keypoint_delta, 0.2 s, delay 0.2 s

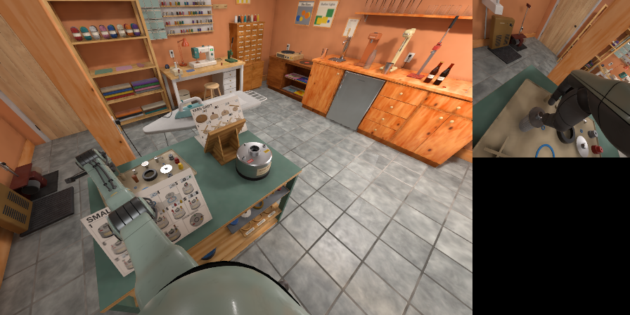R -649 656 522, -3 100 4, -65 -5 76, 12, tips 20 34 149, 21 78 150, 8 53 90, -13 48 79. Base. Head -12 44. Camera 819, 0 69 72, 100 0 0

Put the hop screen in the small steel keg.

R501523494502500497497500504t500500500i500500500m500500499r501500500
